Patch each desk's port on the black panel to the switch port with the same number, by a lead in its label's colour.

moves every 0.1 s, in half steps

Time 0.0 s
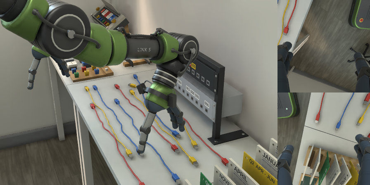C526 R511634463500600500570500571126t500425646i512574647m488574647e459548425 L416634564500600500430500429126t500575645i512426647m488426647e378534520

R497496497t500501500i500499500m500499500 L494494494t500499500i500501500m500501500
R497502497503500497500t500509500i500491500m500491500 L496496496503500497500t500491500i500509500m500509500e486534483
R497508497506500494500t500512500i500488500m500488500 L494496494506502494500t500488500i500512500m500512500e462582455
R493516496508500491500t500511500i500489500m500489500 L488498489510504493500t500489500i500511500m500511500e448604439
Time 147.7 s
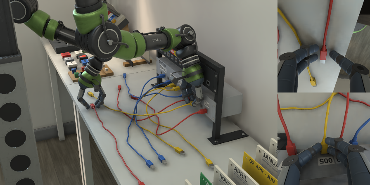C526 R544656554503599517454487588007t500488644i512511646m488513647e470579506 L449676593500599511407504464023t500521646i512481647m488481647e391577600

hold
hold
R496500499t500515493i500488495m500485494 Lt500494500i500505500m500505500
R497500500t500507497i500495498m500492497 L500504497
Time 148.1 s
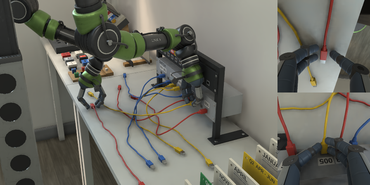C526 R544656554504599517454487588007t500488644i512511646m488513647e469579506 L449676593500599511407504464023t500521646i512481647m488481647e391577600

Rt500497500i500503500m500501499 Lt500494500i500505500m500506500
R496496499t500494501i500506501m500504500 L500504500t500494500i500505500m500506500
R489480495t500494501i500507501 Lt500494500i500505500m500506500
R477460486501502499500t500495501m500504500 Lt500499500i500505500m500501500
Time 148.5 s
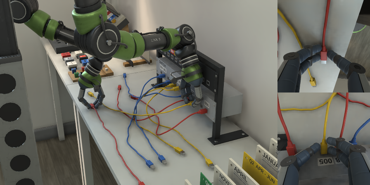C526 R543655554503599517454487588015t500483645i512515646m488516647e469579506 L449676593500599511407504464011t500515646i512488647m488487647e391577600

R453458466503510497500t500498501i500502501m500502500 Lt500498499i500501500m500502499
R431468442503518494500 Lt500491496i500506497m500508497
R431478416504526493500t500501500m500499500 L500504500t500483493i500510495m500513495
R447482399504528490500i500499500 L500500500t500479490i500514493m500516493
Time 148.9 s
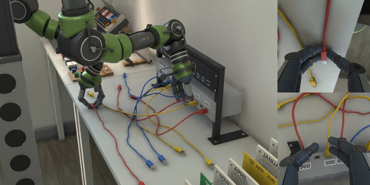C526 R534648545508598518462487591019t500481646i512518647m488518647e457581496 L449676593500599511407504464008t500514645i512489646m488488647e391577600

R478484390504530490500 L501478501500502497500i500513494m500516493
R504486387503528491500 L504456501501504496500i500514494
R522488388503526491500 L513442507500516492500
R528488391503526491500 L523444514501528487500
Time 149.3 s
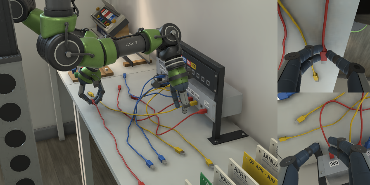C526 R533646525517597519478485596018t500482646i512517647m488517647e445580489 L450670594503599511406507467007t500513645i512489646m488488647e388576601

R526490403500522492500 L529450519503536486500
R523490419498520493500 L533456521503540486500
R513494449499512496500 L533460521503540489500
L533462521504542490500
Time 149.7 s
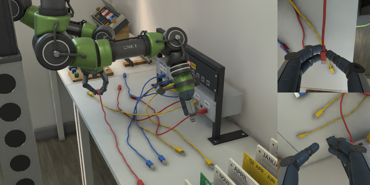C526 R537644510523596517489485598018t500482646i512517647m488517647e442579490 L456662597514599510402515491007t500512645i512489646m488488647e385575601

L533464521504542493500
R500500500 L536468521506542494500
L539474523504542496500
L541478523506542497500
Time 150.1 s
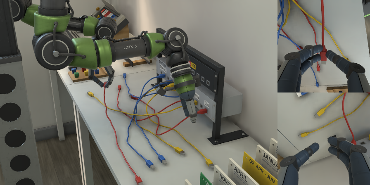C526 R537644509523596516490486598018t500482646i512517647m488517647e441579490 L462656601520598508403518514007t500512645i512489646m488488647e386576600

L544484523506542497500
L547488523506542500500
L549494525506544503500
L553498526504542507500
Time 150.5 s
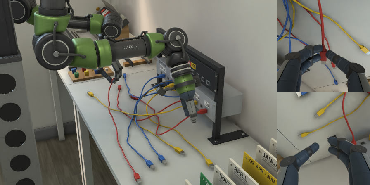C526 R538644509523596516490486598018t500482646i512517647m488517647e441579490 L471653606522598504411518543007t500512645i512489646m488488647e391577599

L557500527503542508500
L561502529503542508500
L560502530502542507500
L557502530500542503500
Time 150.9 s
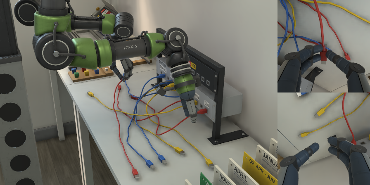C526 R538644509523596516490486598018t500482646i512517647m488517647e441579490 L482654611517599500425513565007t500512645i512489646m488488647e401579598

L554502530499542501500
L553502529499544499500
L554502527499544499500
L554502527500542497500
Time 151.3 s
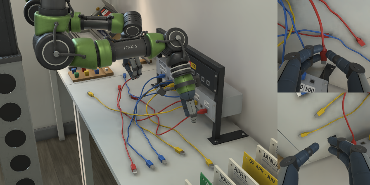C526 R538644509523596516490486598018t500482646i512517647m488517647e441579490 L492655616516599494445514583007t500512645i512489646m488488647e409580597

L559502529500540497500
L563502530499538496500
L563504530499530499500
L560504527499518499500
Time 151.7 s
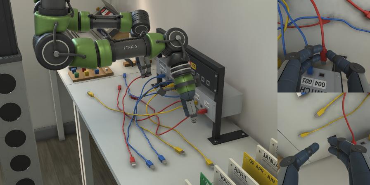C526 R538644509523596516490486598018t500482646i512517647m488517647e441579490 L502655621516598490464515592007t500512645i512489646m488488647e417581598

L541502518500508500500
hold
hold
hold
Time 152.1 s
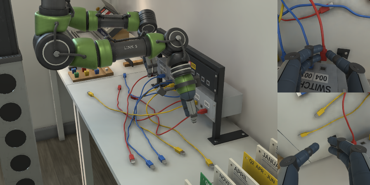C526 R538644509523596516490486598018t500482646i512517647m488517647e441579490 L509656624515598489470515594007t500512645i512489646m488488647e423580599

hold
hold
L497500500
hold
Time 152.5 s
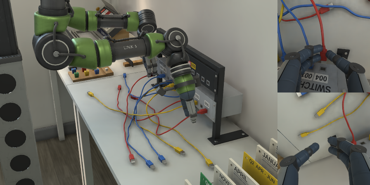C526 R538644509523596516490486598018t500482646i512517647m488517647e441579490 L509656624515598489470515594007t500512645i512489646m488488647e422580599

L496500499
hold
hold
hold
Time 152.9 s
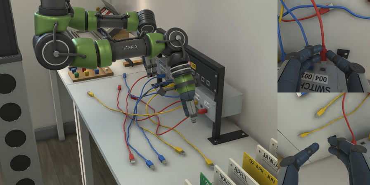C526 R538644509523596516490486598018t500482646i512517647m488517647e441579490 L508656624515598489469515594007t500512645i512489646m488488647e422581599

hold
L509496503501506499500
L516496507503510500500
L521496510503510500500
L521498510
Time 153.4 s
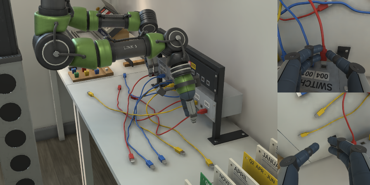C526 R538644509523596516490486598018t500482646i512517647m488517647e441579490 L511656625514598489474514595007t500512645i512489646m488488647e424580599

L521498507
L520498508500502500500
L517498508
L521496510
